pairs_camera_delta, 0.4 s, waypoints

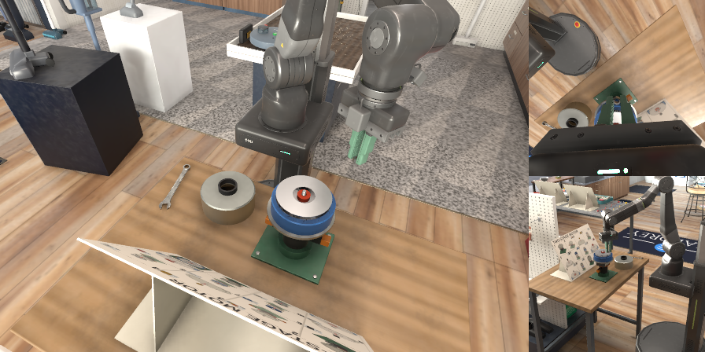R 183 -41 592, -3 73 69, 55 59 -59, 12. Base. Camera 614, 4 -72 -69

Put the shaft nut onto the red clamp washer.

position x=-86 y=+23 z=-37 rotation rx=+1.7 ry=-29.8 rz=-27.9 grip=-12 | base forward=+0 left=+0 turn_left=+0.0
